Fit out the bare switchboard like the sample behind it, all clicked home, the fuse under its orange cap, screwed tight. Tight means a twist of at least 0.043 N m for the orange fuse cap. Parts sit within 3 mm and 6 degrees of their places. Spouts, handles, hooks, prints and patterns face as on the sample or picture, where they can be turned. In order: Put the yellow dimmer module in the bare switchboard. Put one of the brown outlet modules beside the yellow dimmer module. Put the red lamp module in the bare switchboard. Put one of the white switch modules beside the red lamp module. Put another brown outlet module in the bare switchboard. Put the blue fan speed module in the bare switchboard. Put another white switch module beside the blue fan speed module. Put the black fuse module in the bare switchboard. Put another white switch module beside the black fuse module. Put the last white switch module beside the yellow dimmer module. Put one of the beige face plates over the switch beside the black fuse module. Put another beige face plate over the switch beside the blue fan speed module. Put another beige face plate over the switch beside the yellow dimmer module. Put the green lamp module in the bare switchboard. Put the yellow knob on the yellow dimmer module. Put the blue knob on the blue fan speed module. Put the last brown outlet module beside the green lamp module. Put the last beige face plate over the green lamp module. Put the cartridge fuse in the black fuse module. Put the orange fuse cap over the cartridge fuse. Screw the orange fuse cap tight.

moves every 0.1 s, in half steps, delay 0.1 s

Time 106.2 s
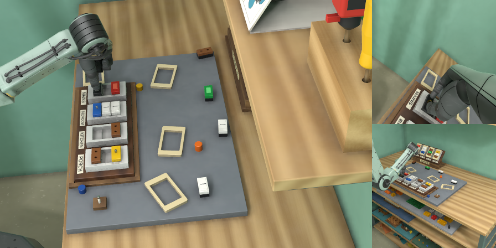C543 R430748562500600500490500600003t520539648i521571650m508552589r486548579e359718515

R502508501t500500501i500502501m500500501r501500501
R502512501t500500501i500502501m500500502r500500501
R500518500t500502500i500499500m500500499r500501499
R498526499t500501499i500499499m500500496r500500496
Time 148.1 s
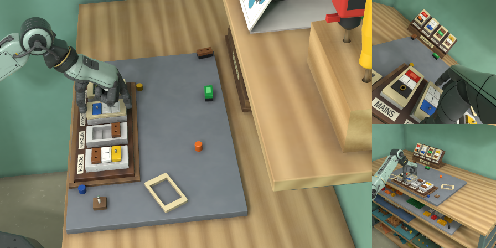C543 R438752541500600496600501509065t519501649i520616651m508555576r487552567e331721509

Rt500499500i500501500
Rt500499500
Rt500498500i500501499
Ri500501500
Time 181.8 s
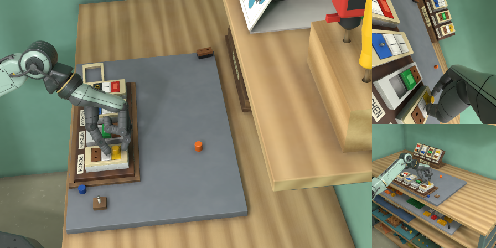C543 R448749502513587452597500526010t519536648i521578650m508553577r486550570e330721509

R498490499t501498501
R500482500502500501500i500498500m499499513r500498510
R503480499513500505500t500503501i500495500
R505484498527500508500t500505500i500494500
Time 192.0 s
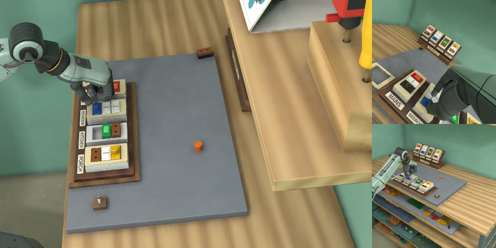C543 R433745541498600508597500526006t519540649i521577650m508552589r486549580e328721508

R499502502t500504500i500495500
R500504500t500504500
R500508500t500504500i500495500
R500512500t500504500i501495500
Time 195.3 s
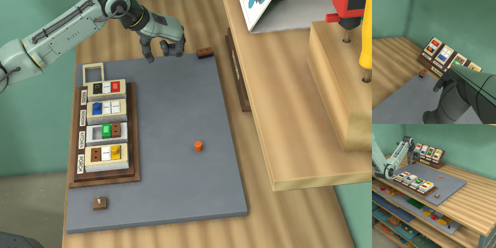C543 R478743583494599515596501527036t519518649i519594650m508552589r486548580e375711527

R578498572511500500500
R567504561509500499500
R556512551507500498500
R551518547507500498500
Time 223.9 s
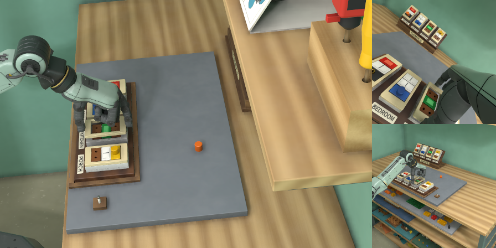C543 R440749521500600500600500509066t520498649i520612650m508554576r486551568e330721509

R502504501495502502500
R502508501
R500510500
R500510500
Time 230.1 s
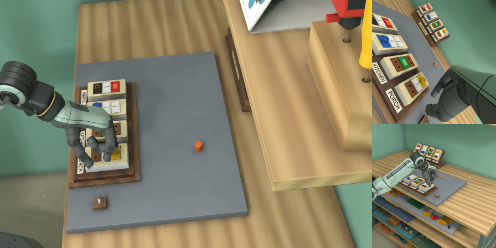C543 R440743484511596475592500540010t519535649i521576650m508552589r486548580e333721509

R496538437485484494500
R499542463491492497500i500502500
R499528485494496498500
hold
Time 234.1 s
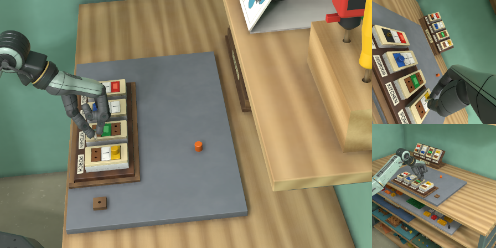C543 R436739508516592465592499540000t519546649i522568650m508552583r486550573e323721509

R491500588503506499500
R491500588503506499500
R491500588503506499500
R490500590501506498500
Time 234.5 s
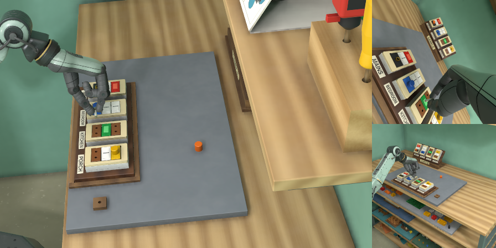C543 R434739528515593465594498535000t519546649i522568650m508552583r486550573e325721506

R490500596500508500500
R488502600502508501500
R489502603503508499500
R491508588503506499500
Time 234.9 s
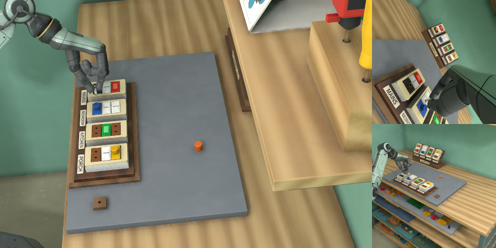C543 R432740550514592464596497529000t519546649i522568650m508552583r486550573e333721509

R493514564502504501500
R496512533
R498506510
hold
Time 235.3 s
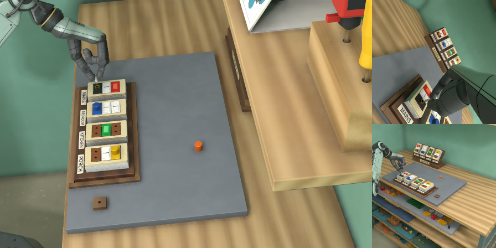C543 R431742562513593464597497526000t519546649i522568650m508552583r486550573e338721514

R500500500500500500500
hold
hold
R500502500
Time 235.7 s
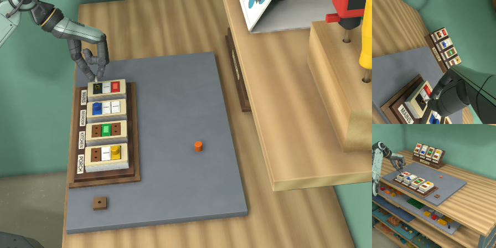C543 R430742562513593464597497526000t519546649i522568650m508552583r486550573e338721514

R498508499
R498510499
R498508499
R500506500
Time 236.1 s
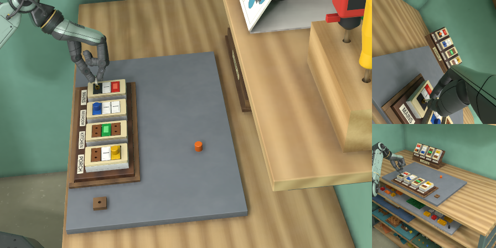C543 R430743562513593464597497526000t519546649i522568650m508552583r486550573e338721514

R500506500
R500506500
R500506500
hold
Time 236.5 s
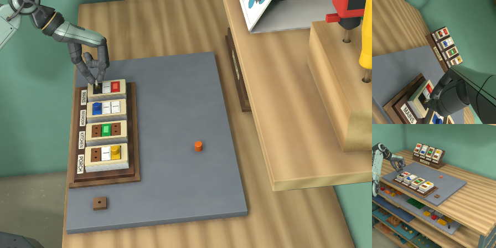C543 R430745562513593464597497526000t519546649i522568650m508552583r486550573e338721514

hold
hold
R500504500
R500508500
R501510498
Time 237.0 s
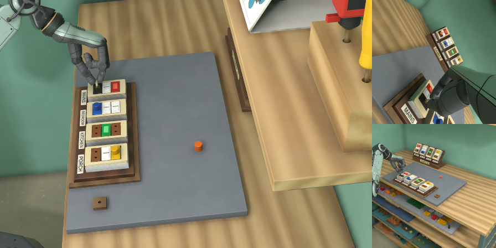C543 R430745562513593464597497526000t519546649i522568650m508552583r486550573e337721513

R501510498
R500510500
R500510500
R500506500
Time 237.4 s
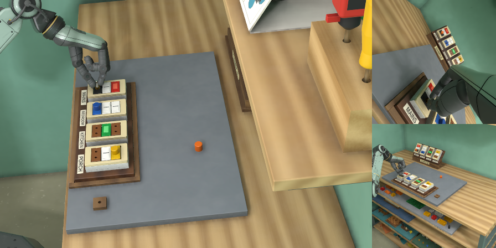C543 R430748562513593464597497526000t519546649i522568650m508552583r486550573e337721513

R500502500t501503499i500497499m500500499
Rt500501500i500499500m500500499
Rt500499500i500501500m500500501
R500498500m500500501
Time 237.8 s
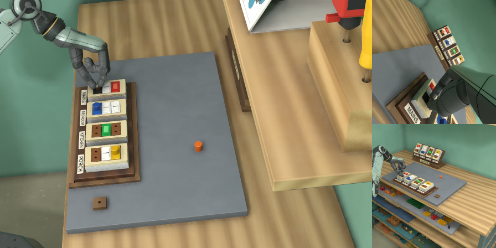C543 R430749562513593464597497526000t520546649i522568650m508552583r486550573e337721513

Rt500499500i500501500
Rt500499500i500501500
R500498500t500497500i500503500
Rt500496500i499504500
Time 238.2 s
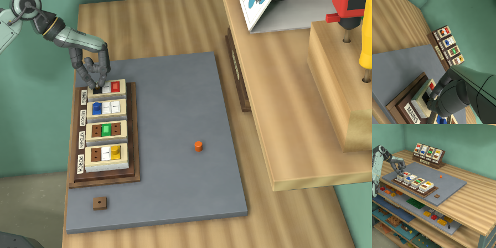C543 R430748562513593464597497526000t519545649i522569650m508552584r486550573e337721513

Rt500495500m500500502r500499502
Rm500500503r500499504
Rr500499505
Rm499500503r500500504
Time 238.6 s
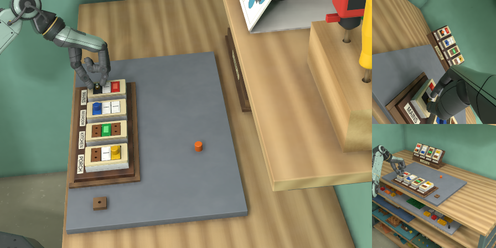C543 R430748562513593464597497526004t519540649i521573650m508552585r487549575e337721513

R503496497t500499500i500501500m499500503
R516482487504494501500t500495500i499504500
R533468476506486502500t500492500i499508500m500500502r500500501
R547474464507478503500t501492500i499508500
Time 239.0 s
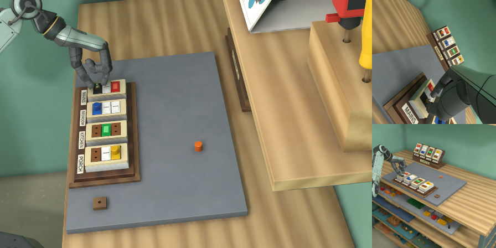C543 R432746561513593466596497528006t519538649i521574650m508552589r487549579e337721513

R557486455509472505500t500494500
R561494450509472505500t500497500
R563498451509472505500
R565500452509470505500
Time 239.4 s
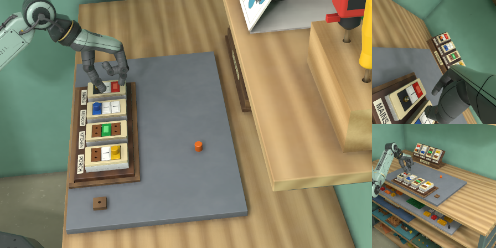C543 R444743552515595474589498545018t519530649i520582650m508552590r487549580e340721513

R568498449509470505500
R574498444510468508500
R577500441510464508500
R580500440509464510500
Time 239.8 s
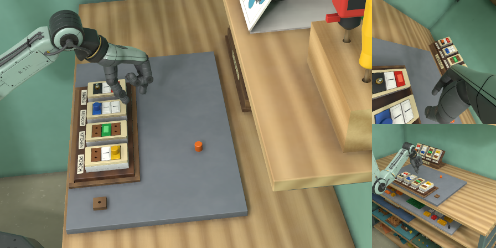C543 R459743541515598485576499565018t519530649i520582650m508552590r487549580e353719512

R580498440507464511500
R574498444505466508500
R565498452505470508500
R561500457505474510500
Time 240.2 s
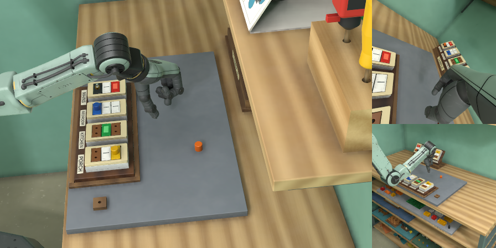C543 R476743528510599494555499583018t519530649i520582650m508552590r487549580e376712507

R555502461504478508500
R546510468502480505500
R538514472500482504500
R538514472500484506500
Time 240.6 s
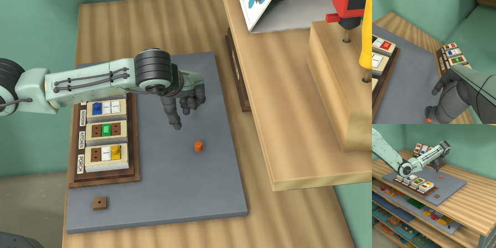C543 R488744519505600499539499592018t519530649i520582650m508552590r487549580e394700501

R535520475500486504500
R526532482501488503500
R518536487501492503500
R509520493
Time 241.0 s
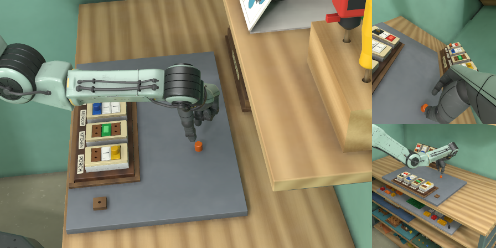C543 R495749514500600500528500596018t519530649i520582650m508552590r487549580e407689497

hold
R497500501498500499500
hold
R500500500
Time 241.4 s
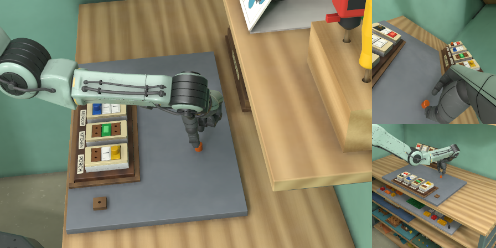C543 R496752513500600500526500596018t519530649i520582650m508552590r487549580e409686496

R500502500
R500512500
R498522499
R501524498
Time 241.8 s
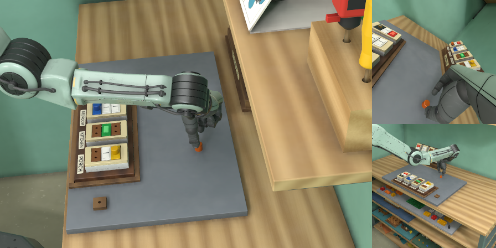C543 R496753513500600500526500596018t519530649i520582650m508552590r487549580e409686496

R501526498
R500522500
R500518500t500503500i500497500
R500510500t500507500i500493500
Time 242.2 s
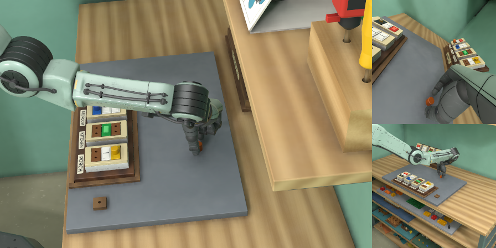C543 R496758513500600500526500596018t519530649i520582650m508552590r487549580e410685496

R500506500t500510500i501490500
Rt500511500i501491500
Rt500504500i501494500
Rt500500499i500497499
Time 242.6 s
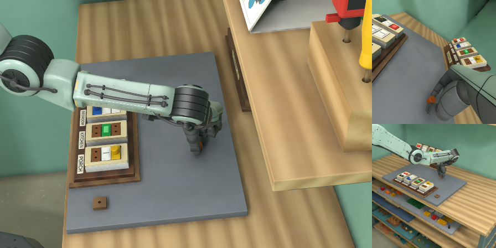C543 R496760512500600500526500596006t519538649i521574651m508552590r487549580e411684496

Rt501504498i501492497m500500498r500500498
Rt502510497i502489496m500499496r500500496
Rt502514496i502489496
R499494502m500500496r500500496
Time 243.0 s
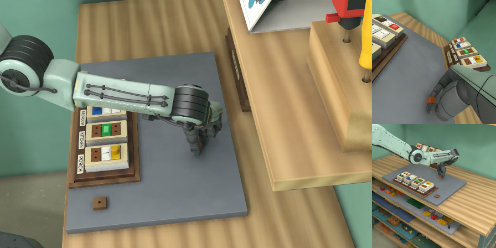C543 R496760512500600500526500596005t519538648i521571650m508552588r487549578e411684496

R497472503m500500496r500500497
R494454504500504500500t502512497m500500496r500500497
R488446510500508500500i502489497m500500496r500501497
R479448516500510500500
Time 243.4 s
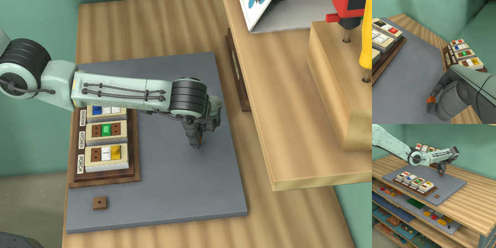C543 R496754513500600500528500596003t519539648i522571650m508552583r487549574e408687496

R474450518500510500500m500500496r500501497
R465462525502514501500
R455478534501520503500i501488496m500500497r500501497
R447488540501524503500m500501498
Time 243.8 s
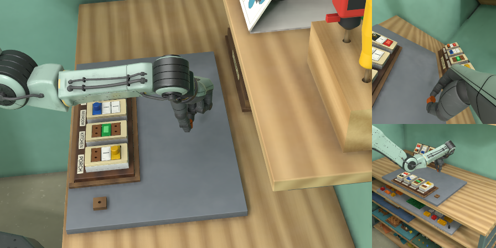C543 R490744517501600500536500593003t519540648i522572650m508552579r486550570e399696499

R439492543500528500500
R432498551500530500500m500502498r500501499
R424500555499532502500
R418502559502536501500
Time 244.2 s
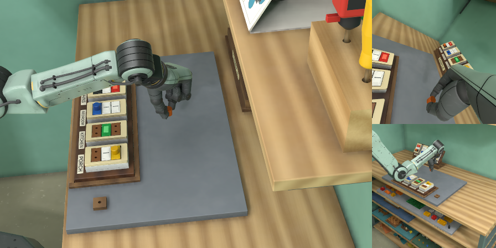C543 R477742527501600500555500584004t519539648i521572650m508553577r486551568e382709505

R414502564502540501500
R412502565500540500500
R412500565500538500500
R412500563499538502500
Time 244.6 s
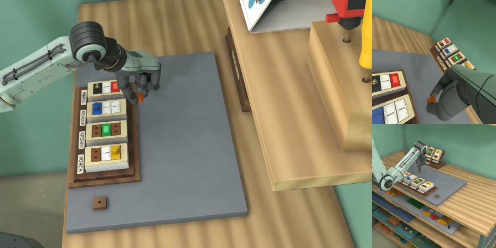C543 R458742541501600500577500564004t519539648i521572650m508554576r486551568e359718511

R415502562501540503500
R418502559502538501500
R427504554500532500500
R447510540500524500500
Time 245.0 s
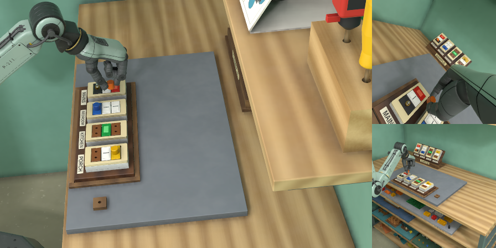C543 R439742555500600500592500538004t519539648i521572650m508554576r486551568e340721512

R465514525501516503500
R482510513501508503500
hold
hold
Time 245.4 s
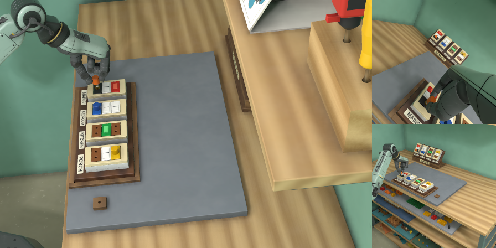C543 R431744561500600500597500525004t519539648i521572650m508554576r486551568e334721510

hold
R502502501t503512497
R503504499
R501508498
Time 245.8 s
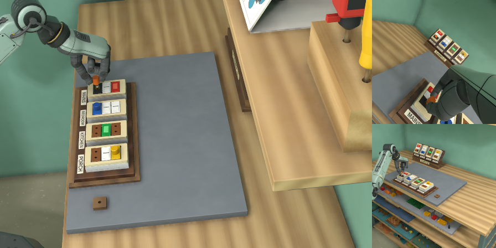C543 R431745561500600500597500525004t520539648i521572650m508554576r486551568e334721510

R500512500
R500512500
R500512500
R500510500
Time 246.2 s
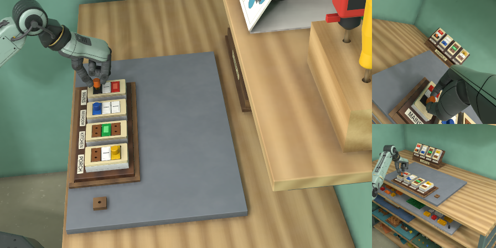C543 R431747561500600500597500526004t520539648i521572650m508554576r486551568e334721509

R500508500
hold
hold
Rt501507498i501493498m500500501r500500501
Rt500499500i500501500m500500502r500499502
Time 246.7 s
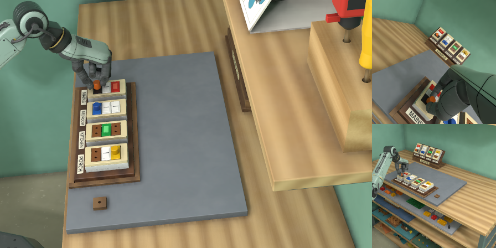C543 R431748561500600500597500526005t520539649i521571650m508554576r486551568e333721509

Rt500495500i501505500m500500503r500499503
Rt496496500i504504500m500500503r500499503
Rt491500500i509501500m500500503
Rt486505500i512495500r500500502
Rt487508500i511493500m500500502r500500502
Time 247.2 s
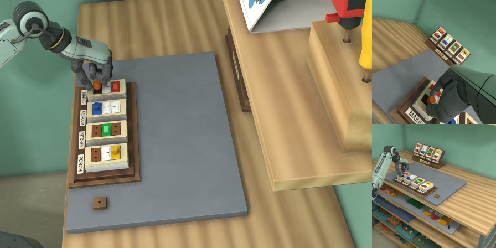C543 R431748561500600500597500526011t516535649i526575650m508554579r486550571e333721509

Rt494508500i505492500m500500502
Rt502509500i499492499
Rt508509499i495490498r500500501
Rt509506500i495493498m500500501
